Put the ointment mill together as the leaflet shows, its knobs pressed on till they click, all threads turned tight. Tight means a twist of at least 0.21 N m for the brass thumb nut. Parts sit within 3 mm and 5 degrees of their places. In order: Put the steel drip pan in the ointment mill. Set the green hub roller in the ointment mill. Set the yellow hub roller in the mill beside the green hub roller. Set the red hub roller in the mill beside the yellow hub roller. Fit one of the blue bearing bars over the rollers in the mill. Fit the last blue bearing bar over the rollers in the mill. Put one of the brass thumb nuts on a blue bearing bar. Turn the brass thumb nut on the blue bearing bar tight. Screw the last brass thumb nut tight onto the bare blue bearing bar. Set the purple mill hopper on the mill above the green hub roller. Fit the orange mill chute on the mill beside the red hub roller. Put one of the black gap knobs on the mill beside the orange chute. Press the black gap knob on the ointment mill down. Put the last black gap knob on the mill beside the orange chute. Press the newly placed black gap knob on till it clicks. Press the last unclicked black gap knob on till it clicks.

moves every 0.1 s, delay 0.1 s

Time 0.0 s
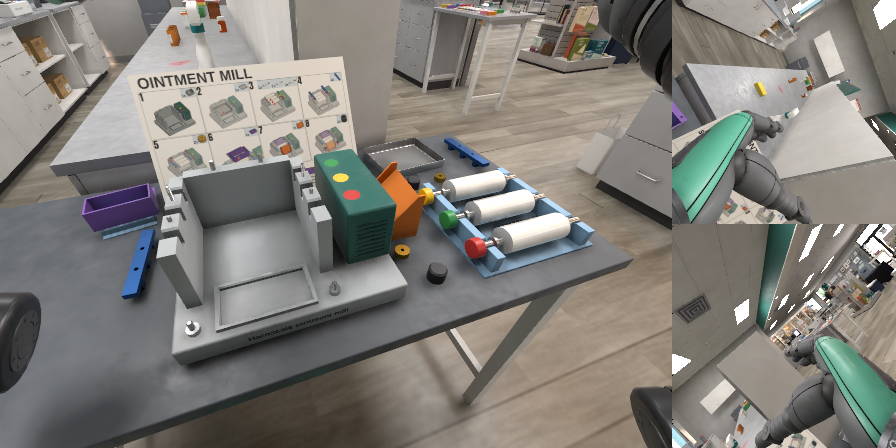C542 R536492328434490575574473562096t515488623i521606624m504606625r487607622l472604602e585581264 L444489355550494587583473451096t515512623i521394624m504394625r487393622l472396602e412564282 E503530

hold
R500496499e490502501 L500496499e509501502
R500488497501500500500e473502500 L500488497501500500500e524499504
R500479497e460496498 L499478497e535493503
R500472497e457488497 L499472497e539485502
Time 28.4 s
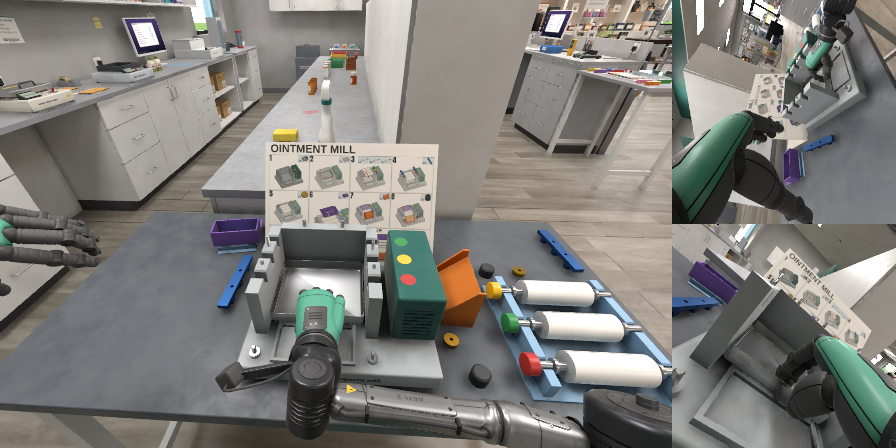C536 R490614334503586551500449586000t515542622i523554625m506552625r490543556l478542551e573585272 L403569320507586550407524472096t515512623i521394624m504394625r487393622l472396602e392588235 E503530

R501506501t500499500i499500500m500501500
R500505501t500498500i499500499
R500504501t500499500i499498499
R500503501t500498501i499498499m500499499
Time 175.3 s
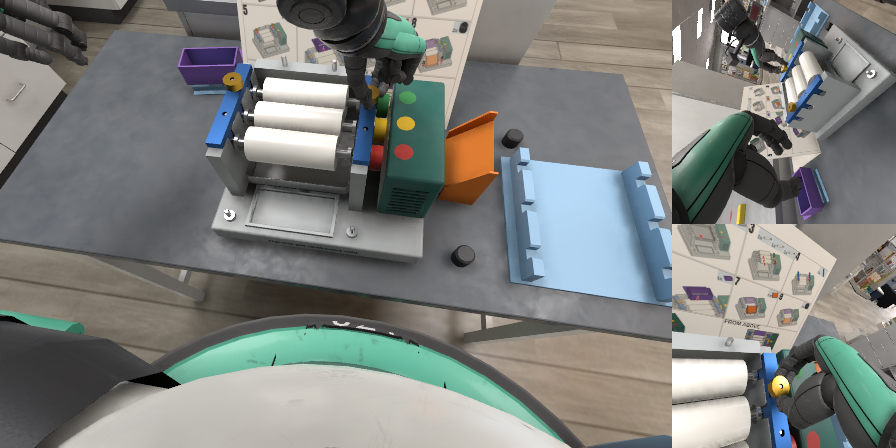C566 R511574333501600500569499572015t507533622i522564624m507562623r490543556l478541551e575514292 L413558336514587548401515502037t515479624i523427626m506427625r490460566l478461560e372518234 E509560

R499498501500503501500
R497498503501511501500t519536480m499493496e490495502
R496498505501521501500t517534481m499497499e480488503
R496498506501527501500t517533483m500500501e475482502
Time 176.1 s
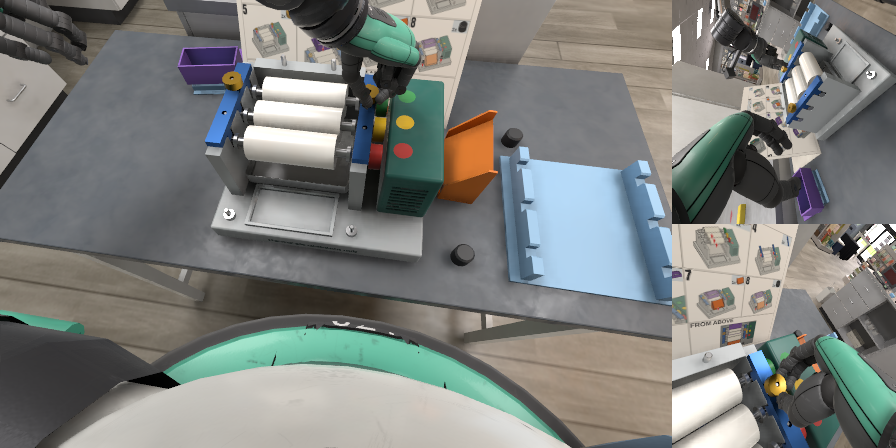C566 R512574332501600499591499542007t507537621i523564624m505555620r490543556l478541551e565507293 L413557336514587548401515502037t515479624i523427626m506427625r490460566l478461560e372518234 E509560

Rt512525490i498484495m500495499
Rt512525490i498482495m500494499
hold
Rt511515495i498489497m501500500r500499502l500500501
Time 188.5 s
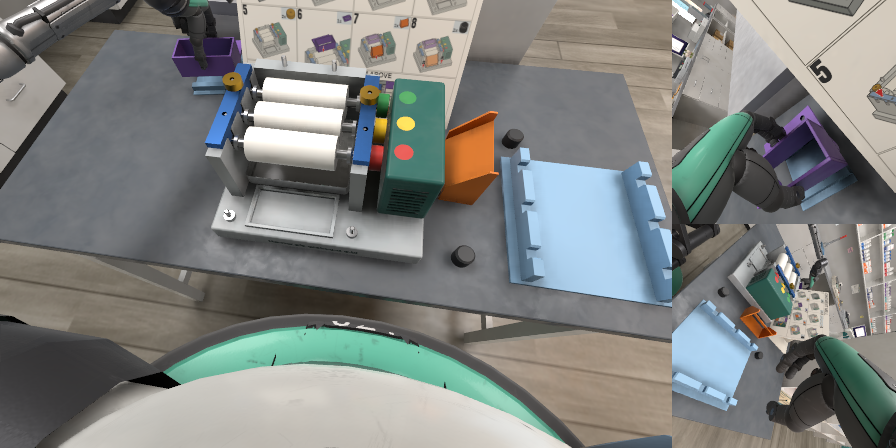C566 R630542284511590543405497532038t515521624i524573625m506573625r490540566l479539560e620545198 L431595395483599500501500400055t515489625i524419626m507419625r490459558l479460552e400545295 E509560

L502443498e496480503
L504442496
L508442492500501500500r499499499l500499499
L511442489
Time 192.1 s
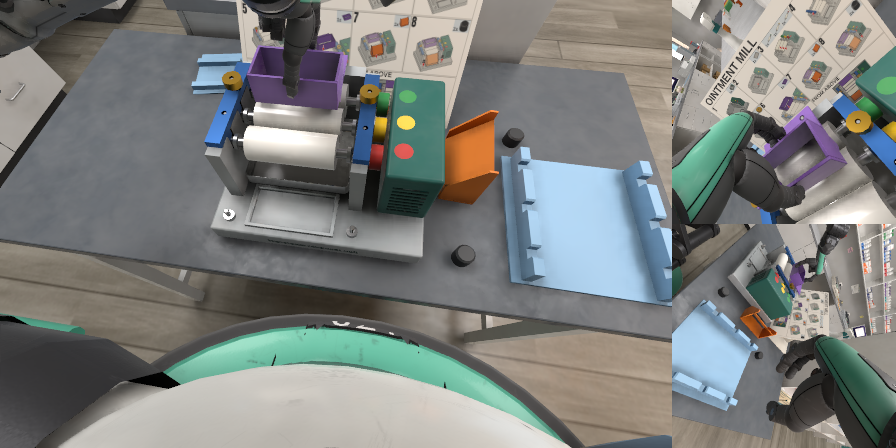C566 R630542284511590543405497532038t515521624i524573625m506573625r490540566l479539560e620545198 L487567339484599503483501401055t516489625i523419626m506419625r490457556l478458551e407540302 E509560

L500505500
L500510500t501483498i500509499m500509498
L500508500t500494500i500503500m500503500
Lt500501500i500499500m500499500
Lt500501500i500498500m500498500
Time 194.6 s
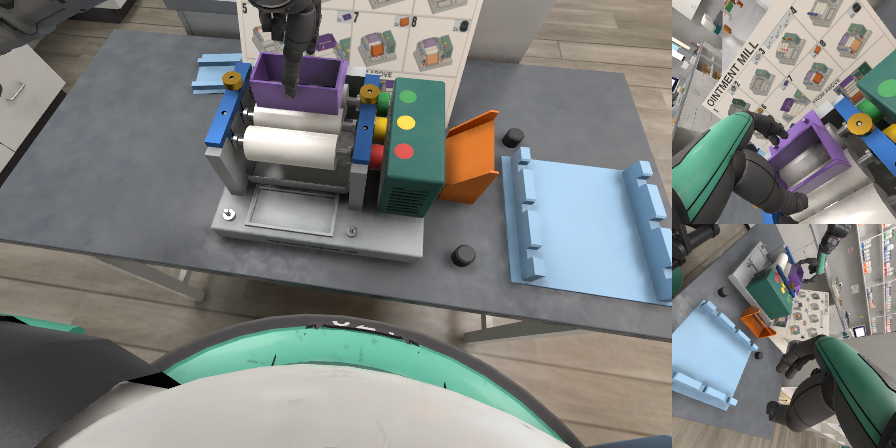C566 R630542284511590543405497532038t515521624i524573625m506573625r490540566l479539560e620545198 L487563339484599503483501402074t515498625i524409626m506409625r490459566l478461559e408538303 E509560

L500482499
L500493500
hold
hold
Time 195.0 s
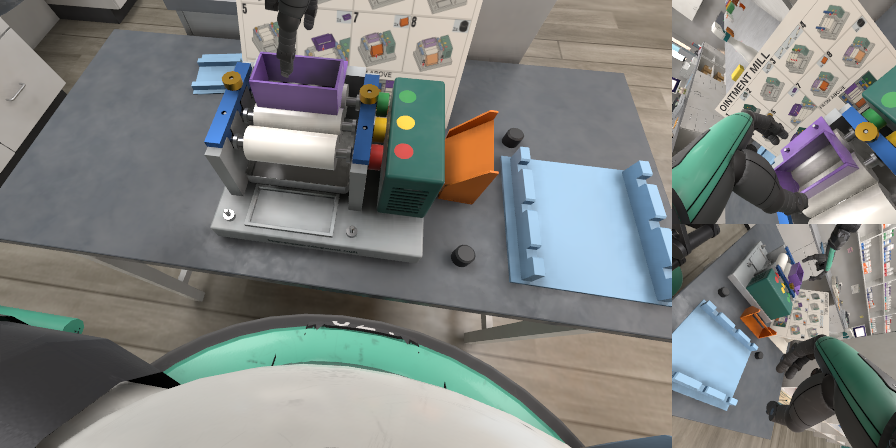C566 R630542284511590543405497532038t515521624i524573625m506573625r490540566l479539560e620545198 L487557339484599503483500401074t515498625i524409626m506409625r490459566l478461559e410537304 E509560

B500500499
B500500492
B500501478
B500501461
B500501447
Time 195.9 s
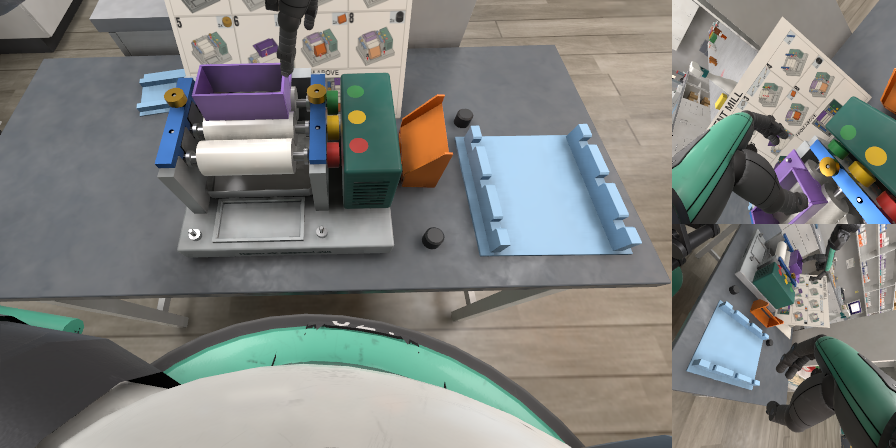C566 R630542284511590543405497532038t515521624i524573625m506573625r490540566l479539560e619545195 L487557339484599503483500401074t515498625i524409626m506409625r490459566l478461559e411537306 E509560

B500502433
B500502442
B500501455
B500500470
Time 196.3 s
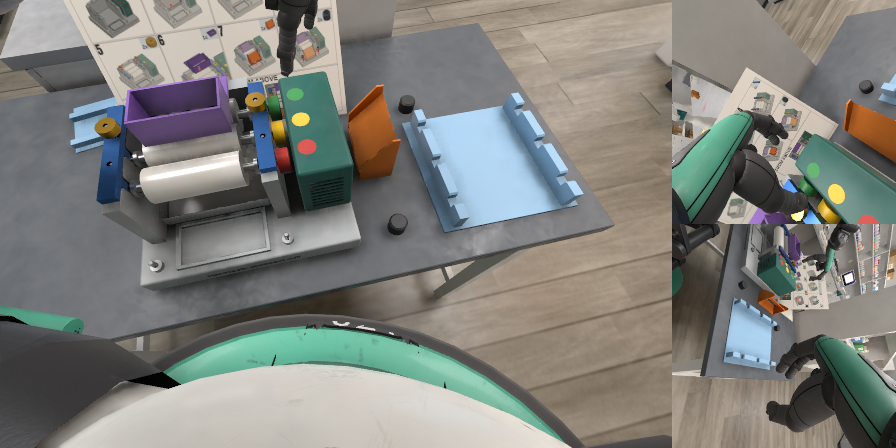C566 R630542284511590543405497532038t515521624i524573625m506573625r490540566l479539560e620545197 L487557339484599503483500401074t515498625i524409626m506409625r490459566l478461559e411537305 E509560

hold
hold
hold
hold
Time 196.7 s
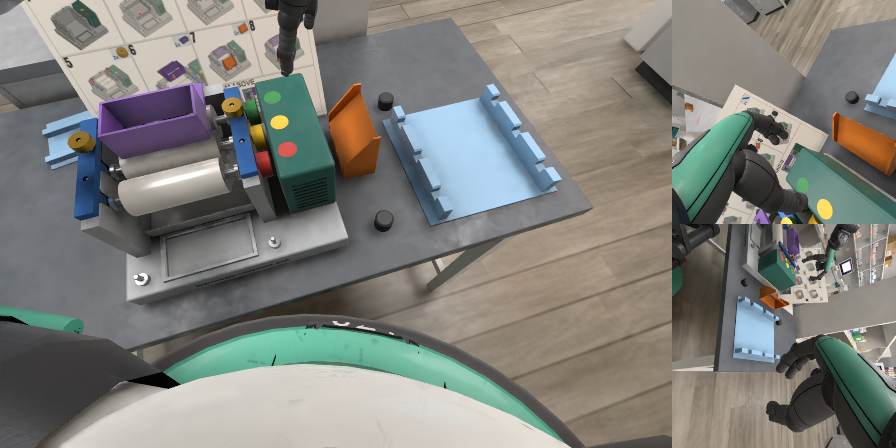C566 R630542284511590543405497532038t515521624i524573625m506573625r490540566l479539560e620545198 L487557339484599503483500401074t515498625i524409626m506409625r490459566l478461559e409537304 E509560

hold
hold
hold
Le495487499
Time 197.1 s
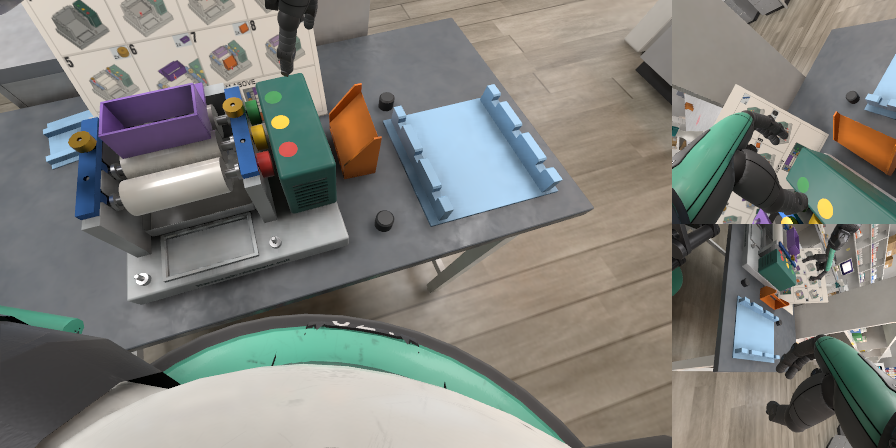C566 R630542284511590543405497532038t515521624i524573625m506573625r490540566l479539560e620545198 L487557339484599503483500401074t515498625i524409626m506409625r490459566l478461559e409537304 E509560

Le491474498
L500499499e490465497
L500500499e491467496
Le495469496
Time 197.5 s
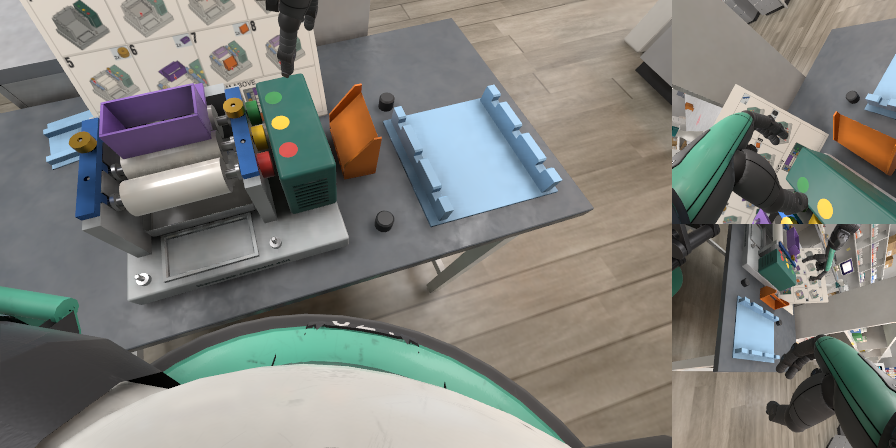C566 R630542284511590543405497532038t515521624i524573625m506573625r490540566l479539560e620545198 L487557339484599504483501402074t515498625i524409626m506409625r490459566l478461559e406525303 E509560

L500500500e497468495
Le497468494
Re500500500 Le498467493
L500500499499500500500e500467492
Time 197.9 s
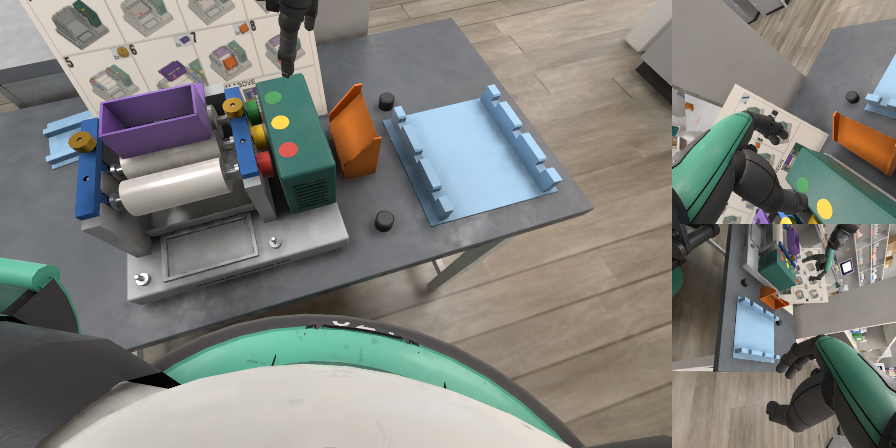C566 R630542284511590543405497532038t515521624i524573625m506573625r490540566l479539560e620545198 L487557339484599504483501402074t515498625i524409626m506409625r490459566l478461559e405512300 E509560

Le502469492
Le503469491
Le504470490
hold
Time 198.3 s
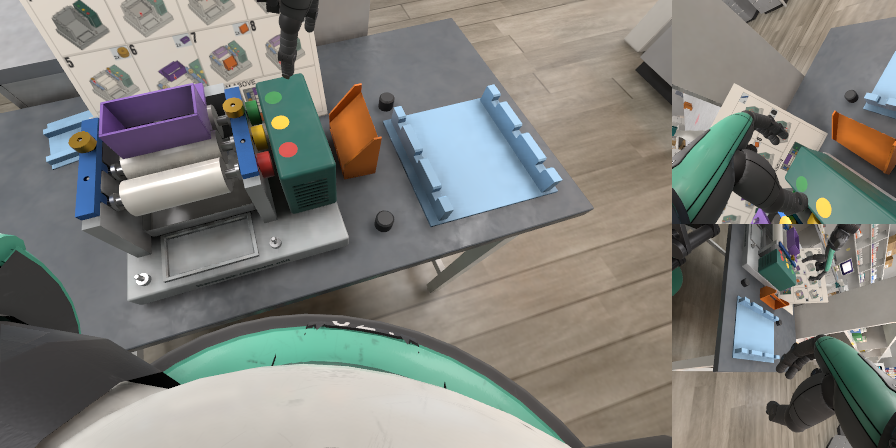C566 R630542284511590543405497532038t515521624i524573625m506573625r490540566l479539560e620545198 L487557339484599503483500401074t515498625i524409626m506409625r490459566l478461559e406499297 E509560

hold
hold
hold
L502503502502511500500t500501500i500499500e492502496
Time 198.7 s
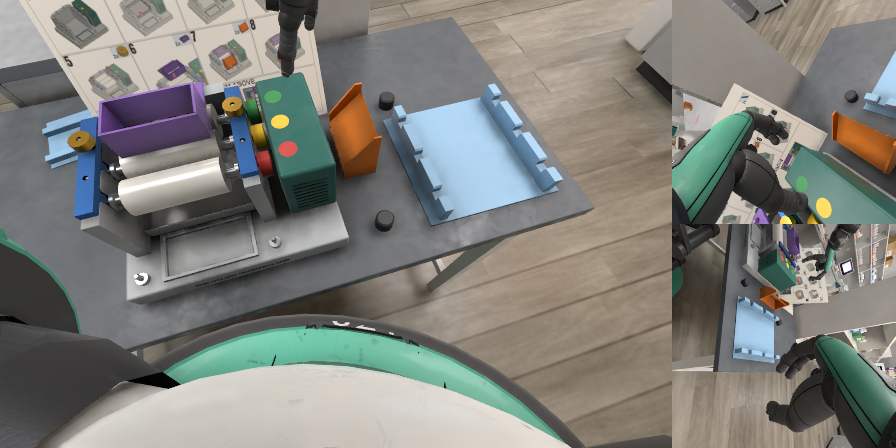C566 R630542284511590543405497532038t515521624i524573625m506573625r490540566l479539560e620545198 L487557339484599503483500401074t515498625i524409626m506409625r490459566l478461559e406498296 E509560

L503505504504523500500t500496500i500501500m500503500
L504507505505529499500t500499500m500502500
L503507505506530499500t500498500i500501500
L503507506506529499500t500491500i500505500m500505499r500500498l501500498e481514489
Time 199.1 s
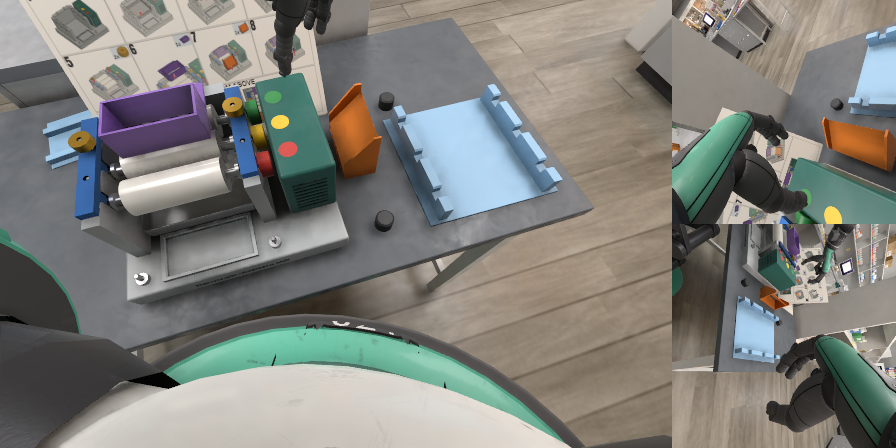C566 R630542284511590543405497532038t515521624i524573625m506573625r490540566l479539560e620545198 L489559342487598515449506414071t515496625i524410626m506411625r490459566l478461559e399503293 E509560

L503507506506529499500t500497500i500504500m500503500r500501500l501500500e482512488
L504506506506529499500r500500501
L503506506505529500500t500497500i500501500m500503500r500500501
L503506506505529500500t500499500m500501500
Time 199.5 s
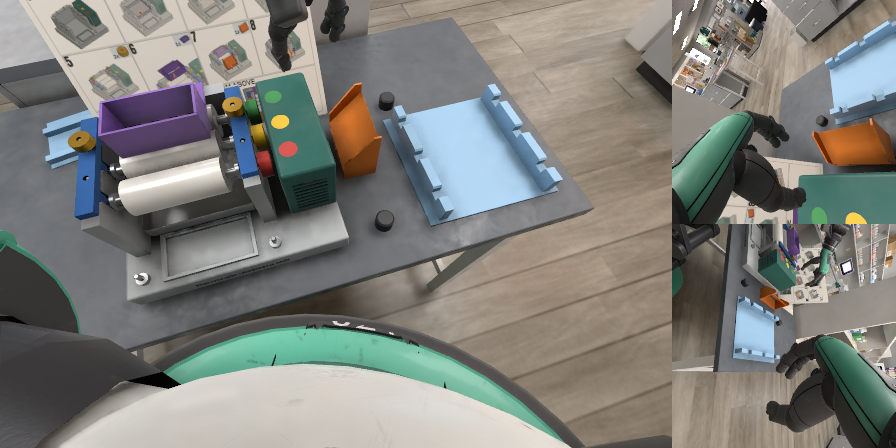C566 R630542284511590543405497532038t515521624i524573625m506573625r490540566l479539560e620545198 L490562345495596526419512442063t515492625i524413626m506414625r490460566l479461559e393507289 E509560

L502507507505529499500t500497500i500501500m500502500
L502507507506530499500t500491499i500506499m500505499r500500498l500499498
L502507507506530499500t500499500i500504500m500502500r500500501l500500501
L503506507506530499500t500496500i500502500m500503500r500500501l500500501
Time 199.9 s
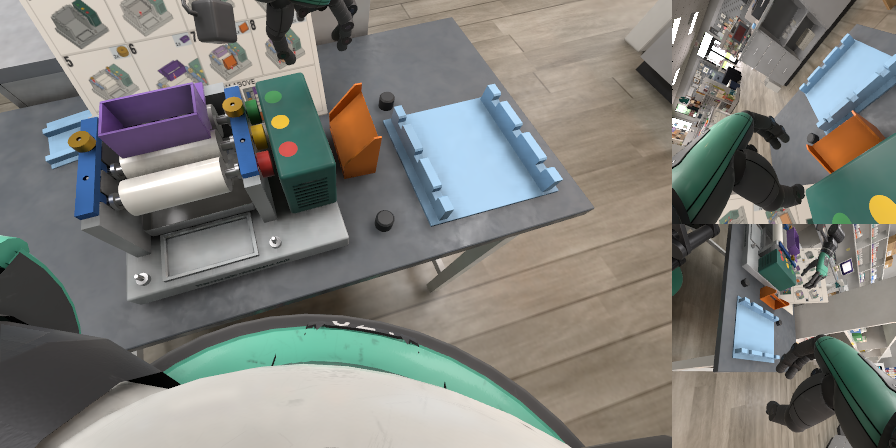C566 R630542284511590543405497532038t515521624i524573625m506573625r490540566l479539560e620545198 L492565348508594533403515481052t515485624i524418625m506419625r490460565l479461559e391512289 E509560

L503506507506530500500t500502500i500501500m500500501
L503506507506530500500
L502507507506530500500t500501500i500502500m500501500e509516512
L502507508506530499500t500496500m500502500r500500499l500500499e514513515
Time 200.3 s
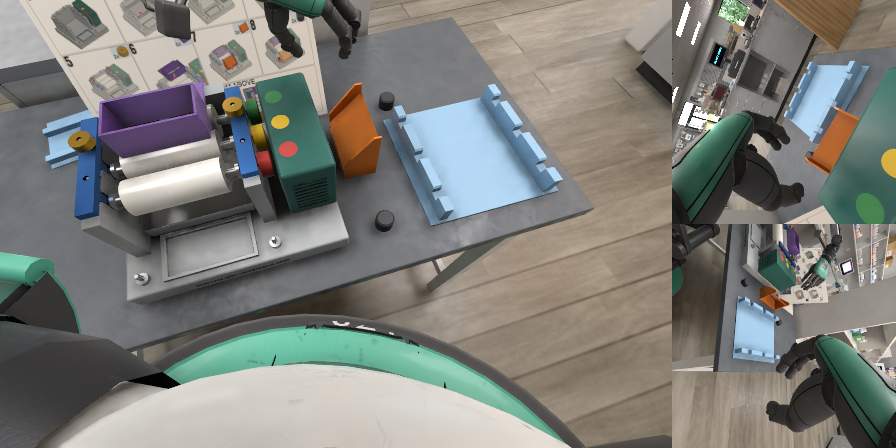C566 R630542284511590543405497532038t515521624i524573625m506573625r490540566l479539560e620545198 L493568351521592534404514522053t515487624i524419625m506419625r490460566l479461560e393519292 E509560

L503506508506530499500t500498500i500502500m500502500r500500499
L503507508506529499500t500496500i500502500m500502500
L503509508506529500500t500490499i500506500m500505499r500500498l500500498
L503509509506529500500t500499500i500501500m500501500r500500501l500500501
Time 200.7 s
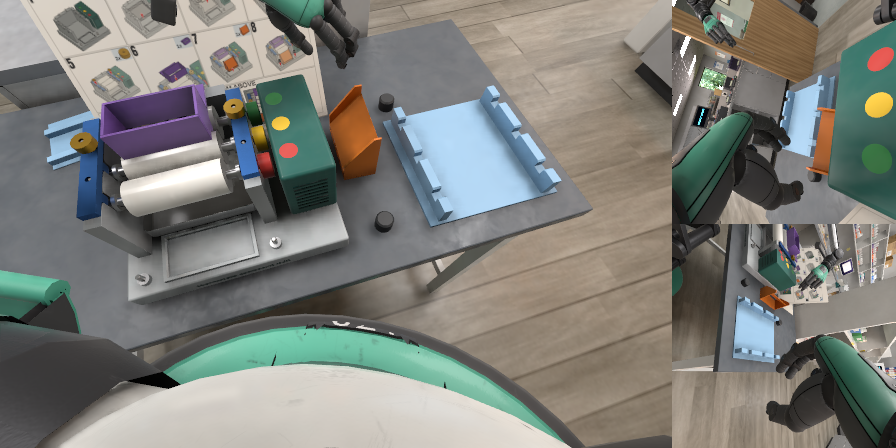C566 R630542284511590543405497532038t515521624i524573625m506573625r490540566l479539560e620545198 L495572354535589529421512560044t515481624i524422625m506422625r490460565l478461559e401525300 E509560

L503509509506530500500t500494499i500504499m500504499r500500499l501500500e530506520
L503510509506529500500t499503500i500501500m500501500r500500501l501500501
L503510509506529500500t500499500i500502500m500502500r500500501
L503513508506528500500r500500501
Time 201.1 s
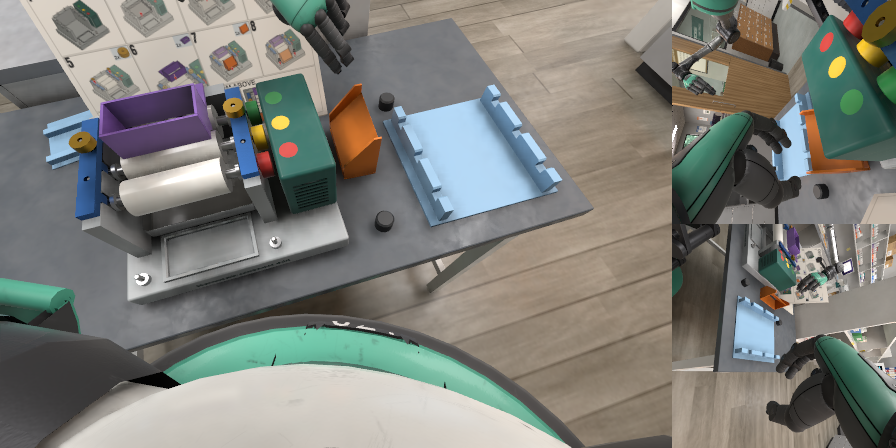C566 R630542284511590543405497532038t515521624i524573625m506573625r490540566l479539560e620545198 L497575357545587519452506588040t515479624i524425625m506425625r490460566l479461559e414528307 E509560

L503516508505525500500t500492499i500503500m500503500r500500499l500500499
L502520506504518501500t500497500i500504500m500504500r500500501l500500501
L501521504503510501500t500497500i500504500m500504500r500500501l500500501e518505506
L500521501t500499501i500504500m500504500r500500501l500500501e508505503
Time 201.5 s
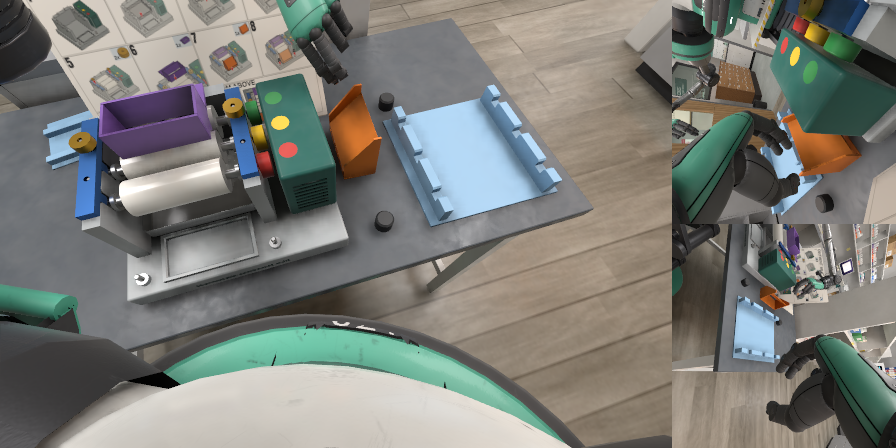C566 R630542284511590543405497532038t515521624i524573625m506573625r490540566l479539560e620545198 L498583359549586511478501597031t515475624i524429625m506429625r490460566l479461560e426531311 E509560

L500519500500501500500t500501500i500500501m501500500e505506501
L500513500500500500500t500493498i500503499m500503499r500500498l500500498
L500505500t500499500i500501500m500500501r500500499l500500499
Lt500492499i500505499m500504499r500500499l500500499
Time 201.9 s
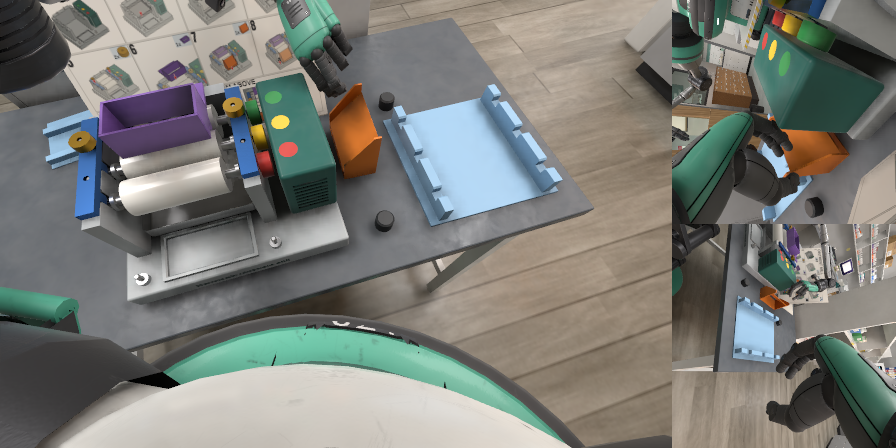C566 R630542284511590543405497532038t515521624i524573625m506573625r490540566l479539560e620545198 L498588359549586511478500598025t515471623i524432625m506431625r490460565l479461559e427533311 E509560

Lt501487497i499507499m500506498r500500497l501499498
Lt500501500i500500501m500501500r500500501l500500501
Lt500507502i500498501
L502504500
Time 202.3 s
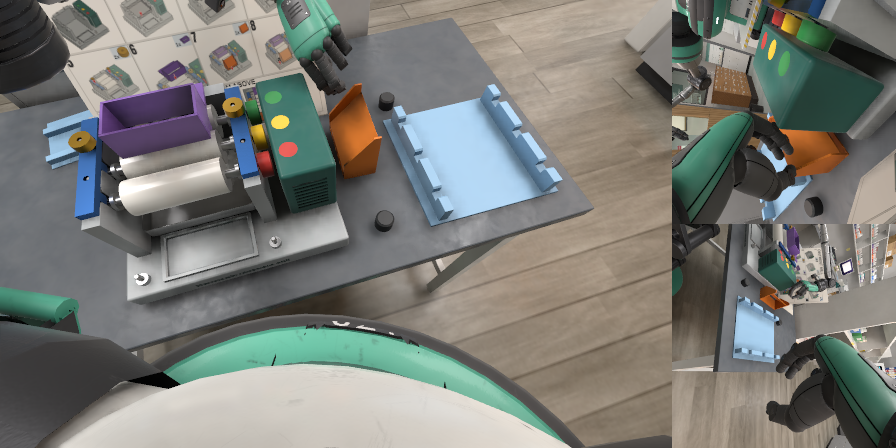C566 R630542284511590543405497532038t515521624i524573625m506573625r490540566l479539560e620545198 L498588359549586511478500598020t515469623i523434626m506434625r490460565l478461559e427532311 E509560

L506510500
L510516501
L511518502
L510517502
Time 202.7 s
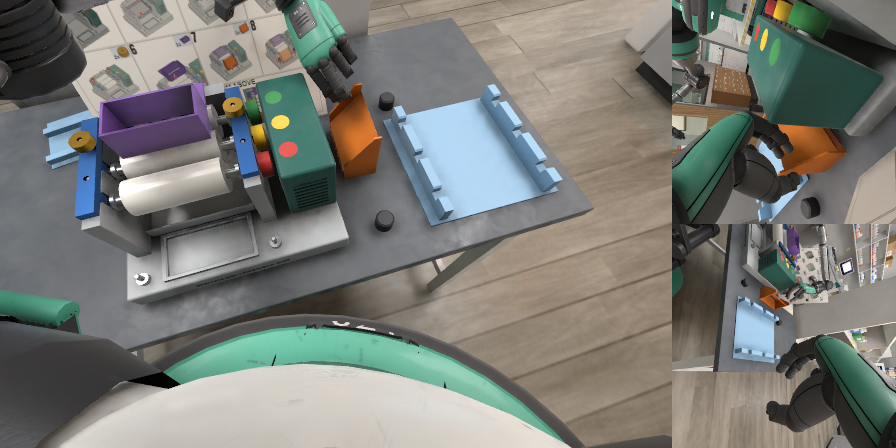C566 R630542284511590543405497532038t515521624i524573625m506573625r490540566l479539560e620545198 L501594359549587511478500598025t515473625i523433626m506433625r490460566l478461560e431535312 E509560

L508515501
L505510501
hold
hold
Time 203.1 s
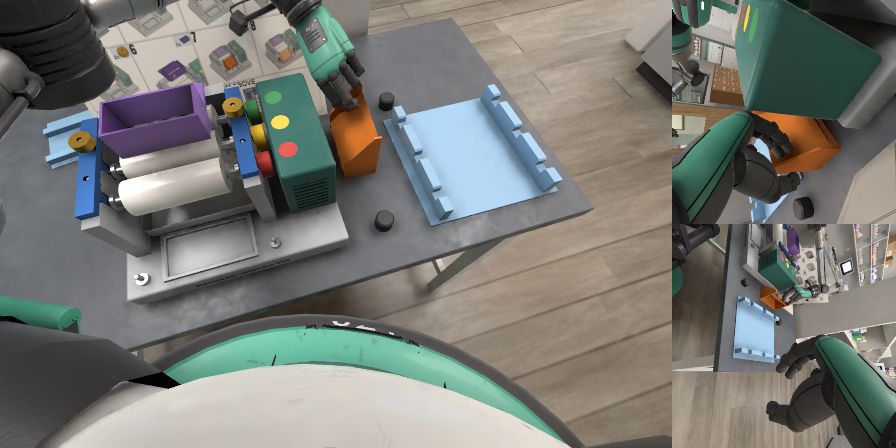C566 R630542284511590543405497532038t515521624i524573625m506573625r490540566l479539560e620545198 L504598360549587511478500598025t515473625i523433626m506433625r490460566l478461560e434538312 E509560

hold
Lt500493500i500506500m500504501
hold
Li500506500m500505500
Lt500495500i500506500m500506500
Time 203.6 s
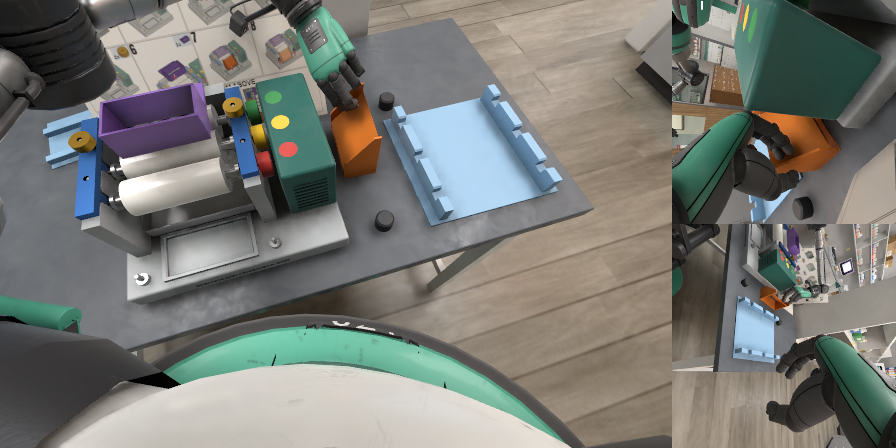C566 R630542284511590543405497532038t515521624i524573625m506573625r490540566l479539560e620545198 L503598360549587511478500598016t515467625i523438626m506436626r490460566l478461560e434538312 E509560

Lt500495500i500506500m500506500
Lt500495500i500506500m500506500
Lt500495500i500507500m500506500
Lt499495500m500506500
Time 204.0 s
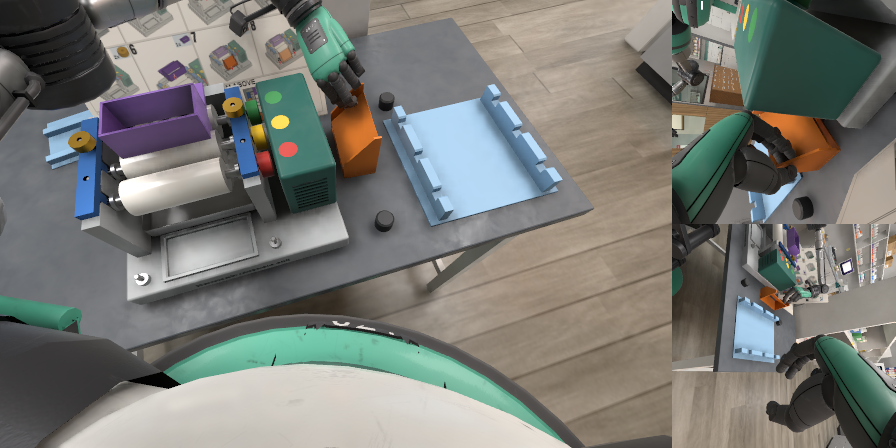C566 R630542284511590543405497532038t515521624i524573625m506573625r490540566l479539560e620545198 L503598360549587511478500598003t516462625i524445626m506443626r490460566l478461560e434538312 E509560

Lt500498499i500503499m500501499
L500500500t502478490i497511494m499509494r500500498l501500499
Lt506460476i495520489m498518488r500500497l501500497
Lt509450464i493526484m498523485
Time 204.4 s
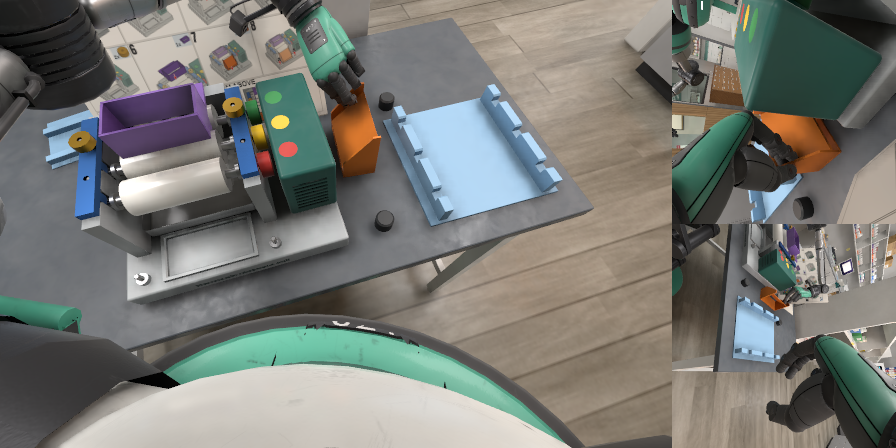C566 R630542284511590543405497532038t515521624i524573625m506573625r490540566l479539560e620545198 L503598360549587511478500598000t515461624i524447626m506446625r490460565l479461559e434538312 E509560

Lt509452465r500500497l501500497
Lt509453466r500500497l501499497
hold
Lr500500497l500500498
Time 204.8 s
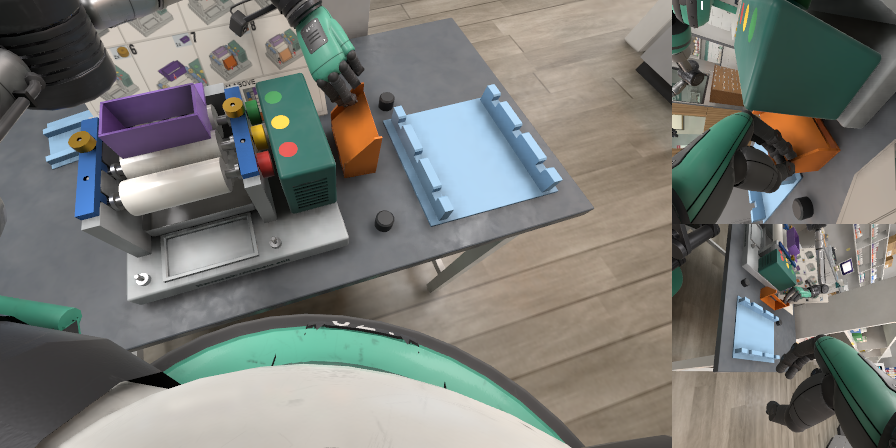C566 R630542284511590543405497532038t515521624i524573625m506573625r490540566l479539560e620545198 L504598360549587511478500598000t515459624i524447626m506446624r490460561l479460555e434538312 E509560

L500499499l500500498
Lr500499497l500500498
L500499500
hold
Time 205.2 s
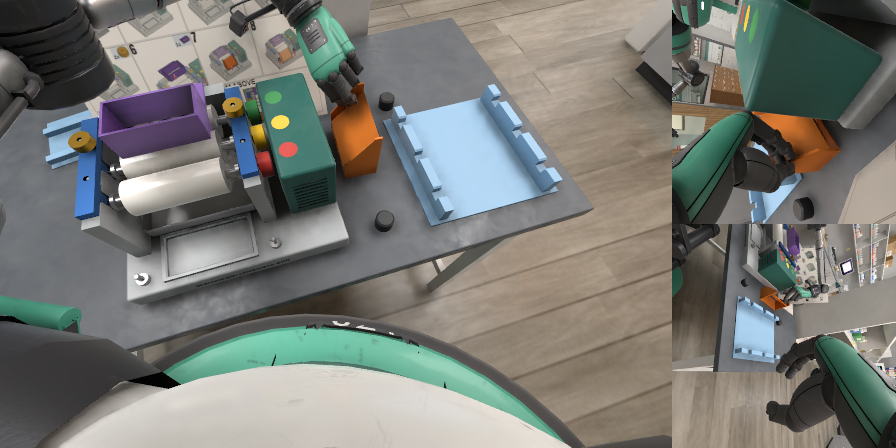C566 R630542284511590543405497532038t515521624i524573625m506573625r490540566l479539560e620545198 L504598360549587511478500598000t515459624i524447626m506446624r491459558l479460552e434538312 E509560

L500498500i493527484r499499498l500499499
L500488500
L500475500
L500463500e494481502
L500456500t509454467m498524484r500498499l500499499e494478501
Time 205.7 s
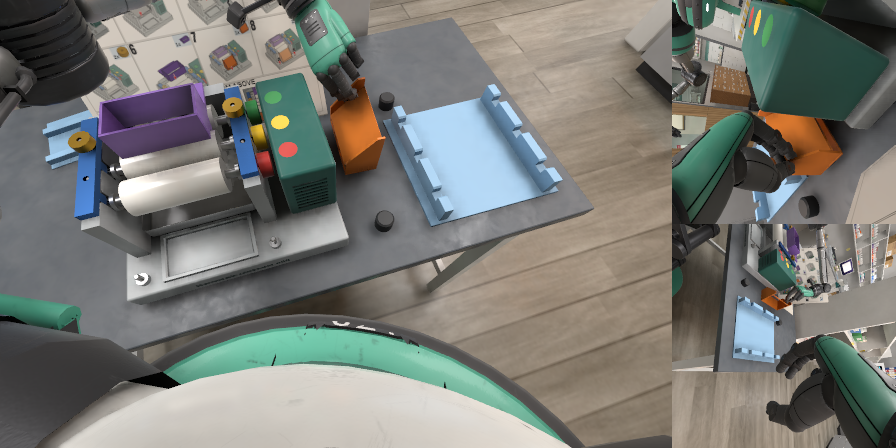C566 R630542284511590543405497532038t515521624i524573625m506573625r490540566l479539560e620545198 L504592360549587511478500598000t515458623i524447626m506445625r490458556l478459552e432534312 E509560

L499450500e495477501
L499446499e496477501
L500444500e500476501
L500444500e502477500
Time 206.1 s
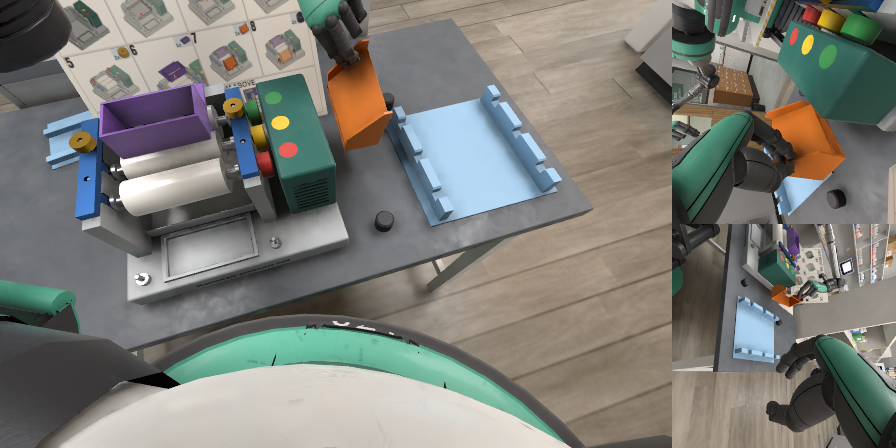C566 R630542284511590543405497532038t515521624i524573625m506573625r490540566l479539560e620545198 L504571360549586511478500598000t515458623i524447626m506445625r490457555l478458551e430524312 E509560

L500444500e506477501
L499448500e507478500
L500457500e508480499
L500468499e507486500
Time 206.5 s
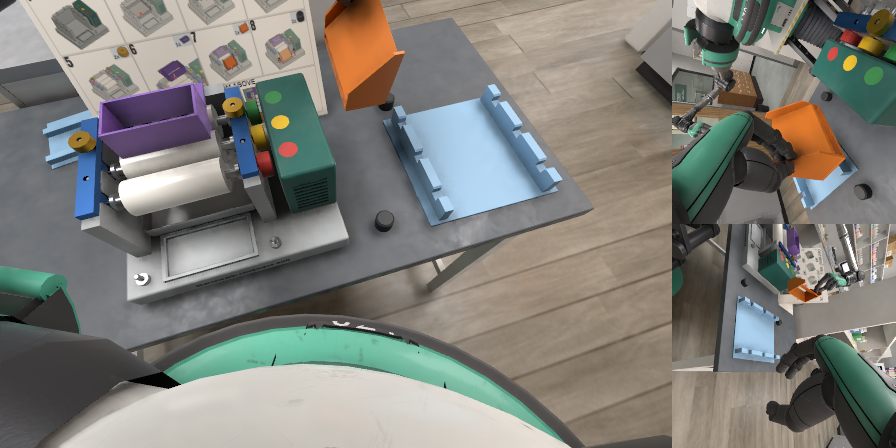C566 R630542284511590543405497532038t515521624i524573625m506573625r490540566l479539560e620545198 L504547360549586511478500598000t515458623i524447626m506445625r490457555l478458551e433515312 E509560

L500482500
hold
L500499500500501500500
hold
